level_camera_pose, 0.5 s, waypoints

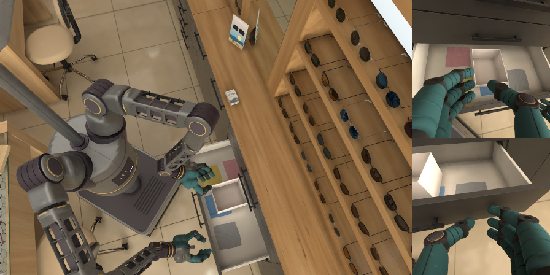R -22 1822 24, 74 67 8, 11 0 -99, 33, tips 0 -32 232, 37 29 234, 0 30 235, -37 29 235. L 5 1641 378, 63 78 -4, 16 -18 -97, 33, tips 0 32 232, 37 -30 235, 0 -29 235, -37 -30 234. Camera 1883, 0 93 38, 100 0 0
R495956256574567508511500401033t500500500i500500500m500500500r500500500 L501910345563578496516482403033t500500500i500500500m500500500r500500500

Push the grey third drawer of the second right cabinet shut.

R523956264574567509512500401033i500500502r500499500 L501911345562578496516482403034i500499500r500499500
